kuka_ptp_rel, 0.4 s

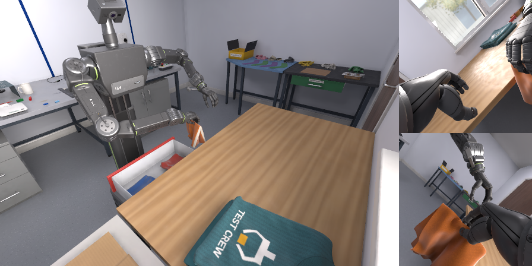R joints 47 11 -77 87 -100 32 143, 402 197 862, 0 45 -89, 0 89 45, 0, tips 14 39 101, 18 52 105, 4 51 104, -11 46 102, -24 48 92. L joints -60 73 32 131 16 -25 56, 419 345 922, 37 -7 -93, -91 17 -37, 40, tips 12 -13 104, 18 -66 105, 3 -65 105, -11 -66 102, -23 -67 92. Torso joints 739. Base. Camera 1060 -514 1412, -55 64 -54, 77 64 -3

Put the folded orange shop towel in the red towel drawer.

R: PTP_REL {A1 -5.84, A2 1.76, A3 3.25, A4 -3.01, A5 10.58, A6 -0.99, A7 -16.93}
L: GRIP(40.0)
